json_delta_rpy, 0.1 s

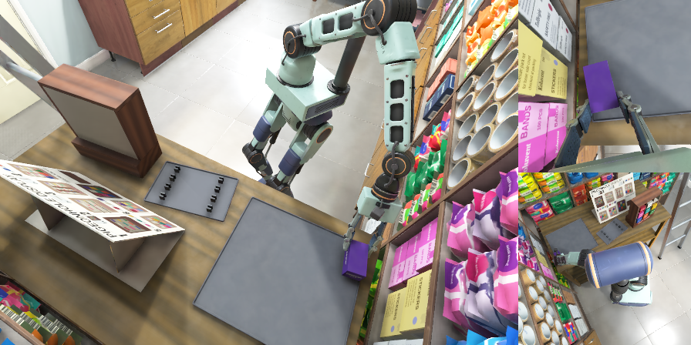R 230 632 903, 36 32 -88, 66 -75 -1, 52. Base. Camera 669 684 1656, -35 -46 -82, -85 52 7

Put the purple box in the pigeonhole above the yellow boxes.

{"arm": {"position": {"x": 1.4, "y": -7.4, "z": 17.9}, "rotation": {"roll": -0.5, "pitch": 1.0, "yaw": 0.0}, "grip": 0.36}}
